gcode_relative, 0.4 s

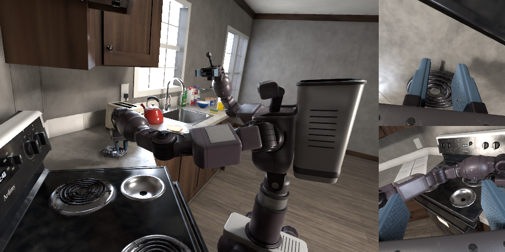R 524 -59 1406, 1 100 -7, 99 -2 -14, 94. L 767 325 1000, -1 -2 -100, 50 86 -2, 30. Camera 16 1095 1475, 42 -86 -30, -88 -47 11

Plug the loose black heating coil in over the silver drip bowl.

T1 G91 G1 X0.0 Y-0.2 Z0.0
T2 G91 G1 X6.8 Y-2.0 Z-7.0 A0.3 B-0.3 C0.1 S30.1
